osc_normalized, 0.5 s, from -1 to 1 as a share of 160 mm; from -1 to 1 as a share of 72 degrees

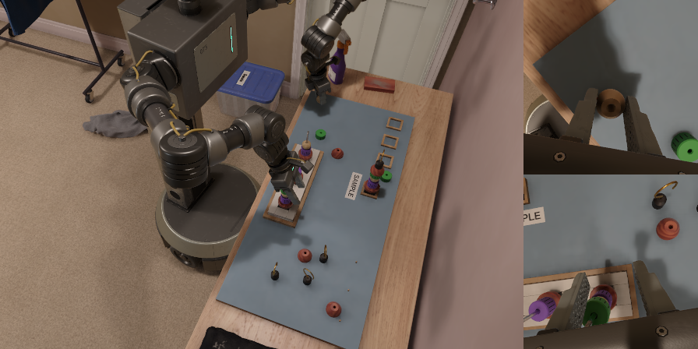R 545 -212 172, 40 10 -91, 24 -97 0, 49. L 388 269 74, 13 17 -98, 79 -62 0, 29. Camera 825 -878 1236, -31 51 -81, 86 52 0

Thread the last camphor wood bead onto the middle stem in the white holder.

[0.549, -0.335, -0.104, -0.003, 0.014, -0.086, 0.04, 0.018, -0.702, 0.319, -0.005, 0.001, -0.255, 0.59]
